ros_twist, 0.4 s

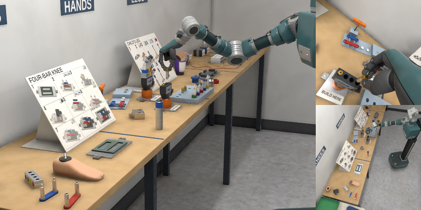R 667 -217 971, 0 0 -100, 90 -43 0, 5, tips 15 37 124, 24 57 125, 7 57 125, -10 42 56, -22 42 51. Base. Camera 881 2037 1408, -7 -96 -26, -100 7 0

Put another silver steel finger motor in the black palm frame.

twist: {linear: {x: 0.032, y: 0.058, z: -0.051}, angular: {x: 0.00, y: 0.00, z: 0.00}}
gripper: {position: 0.000}
thumb: {thumb_x: 0.000, thumb_y: 0.000, thumb_z: 0.000}
index: {index_x: 0.000, index_y: 0.000, index_z: 0.000}
middle: {middle_x: 0.000, middle_y: 0.000, middle_z: 0.000}
ring: {ring_x: 0.000, ring_y: 0.000, ring_z: 0.000}
little: {little_x: 0.000, little_y: 0.000, little_z: 0.000}
cmd_vel: {linear: {x: 0.000, y: 0.000}, angular: {z: 0.000}}
